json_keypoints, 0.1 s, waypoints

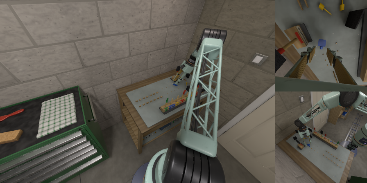R 698 -707 77, 15 30 -94, -90 44 0, 55. Base. Camera 52 171 860, 63 -34 -70, -48 -88 0
{"arm": {"points": [679.9, -742.7, 189.8, 731.7, -723.1, 76.9, 664.4, -690.0, 76.7]}, "base": [0.0, 0.0, 0.000]}

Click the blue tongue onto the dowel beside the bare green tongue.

{"arm": {"points": [679.8, -742.6, 160.9, 731.8, -723.5, 48.0, 664.5, -690.2, 47.6]}, "base": [-0.2, 0.0, 0.000]}
